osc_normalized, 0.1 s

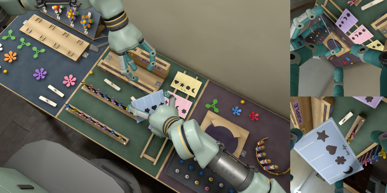R 438 -62 179, 30 55 -78, -95 20 -22, 122, tips 0 -72 147, 56 32 147, -61 36 147. L 501 22 275, -20 -54 -82, 28 77 -58, 46, tips 0 32 146, 27 -16 146, -27 -15 146. Base. Camera 224 -139 897, 32 16 -93, 51 -86 3

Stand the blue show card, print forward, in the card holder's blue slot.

[0.048, 0.034, 0.020, 0.043, -0.046, 0.074, -0.50, 0.000, 0.000, 0.000, 0.000, 0.000, 0.000, 0.000, 0.000, 0.000, 0.000, 0.000, 0.000, 0.000, 0.000, 0.000, 0.35, 0.000, 0.000, 0.000, 0.000, 0.000, 0.000, 0.000, 0.000, 0.000, 0.000, 0.000, 0.000]
